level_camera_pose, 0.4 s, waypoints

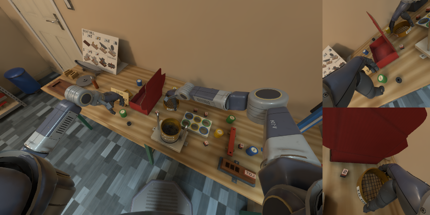R 68 634 519, 0 100 0, -42 0 91, 96, tips 17 -13 123, 21 112 121, 3 110 124, -13 104 121, -28 102 103. L -240 540 403, 0 100 1, -43 1 -90, 48, tips 15 -15 124, 23 -78 125, 7 -79 125, -10 -40 66, -21 -39 60. Base. Camera 713, 0 80 60, 100 0 0
R517659380500600500458500591096t500500500i500500500m500500500r500500500l500500500 L440635351500600501457501410048t500500500i500500500m500500500r500500500l500500500 B500500500

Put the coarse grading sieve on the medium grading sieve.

R510625358500600500421500561093t495524503i499481505m501485502r500494501 L414635326500600500466500406049l500500501
